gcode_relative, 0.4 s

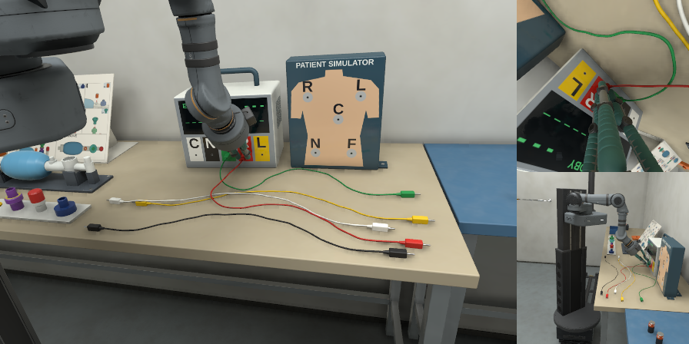R 531 242 61, 48 54 -69, -45 -53 -72, 15. Base. Camera 128 -581 432, 43 79 -43, 86 -51 -8

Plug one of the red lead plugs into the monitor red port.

G91 G1 X-0.4 Y-0.9 Z0.0 A0.0 B0.0 C0.0 S0.5
